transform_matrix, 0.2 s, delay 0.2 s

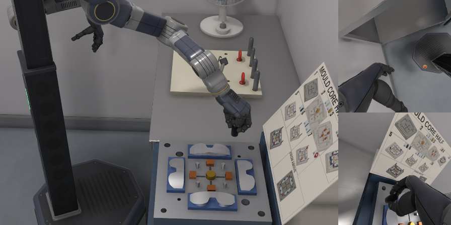R 402 -556 139, 0 0 -100, 68 -73 -1, 15, tips 15 30 124, 24 61 126, 5 61 125, -10 42 56, -22 42 51. L 116 257 63, -67 14 -73, -75 -9 66, 96, tips 15 12 123, 21 -106 124, 4 -106 125, -13 -107 122, -28 -104 102. Base. Camera -244 -1524 1087, 31 72 -62, 92 -39 1
right matrix: 0.732 0.681 -0.004 0.402 0.681 -0.732 0.005 -0.556 0.000 -0.006 -1.000 0.139; gripper: 0.015; thumb: 0.015 0.030 0.124; index: 0.024 0.061 0.126; middle: 0.005 0.061 0.125; ring: -0.010 0.042 0.056; little: -0.022 0.042 0.051
left matrix: -0.023 -0.745 -0.666 0.116 -0.986 -0.092 0.137 0.257 -0.163 0.661 -0.733 0.063; gripper: 0.096; thumb: 0.015 0.012 0.123; index: 0.021 -0.106 0.124; middle: 0.004 -0.106 0.125; ring: -0.013 -0.107 0.122; little: -0.028 -0.104 0.102
base: 0.000 0.000 0.000

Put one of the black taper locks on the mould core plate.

right matrix: 0.838 0.546 0.002 0.367 0.546 -0.838 0.004 -0.651 0.004 -0.002 -1.000 0.149; gripper: 0.001; thumb: 0.018 0.049 0.118; index: 0.022 0.049 0.122; middle: 0.006 0.054 0.122
left matrix: -0.023 -0.746 -0.666 0.116 -0.986 -0.092 0.137 0.257 -0.163 0.660 -0.733 0.063
